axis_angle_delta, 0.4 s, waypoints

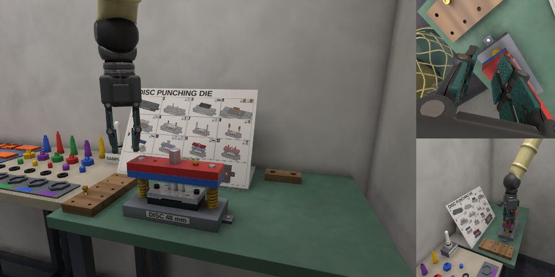R 566 -193 963, -2 0 -100, 41 -91 -1, 31. Base. Camera 21 -428 1114, 97 8 -24, 8 -100 0

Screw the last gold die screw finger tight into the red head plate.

position: 1.4 8.7 -2.9; rotation: 0.03 -0.01 1.00 39.9
base: 0.0 0.0 0.0
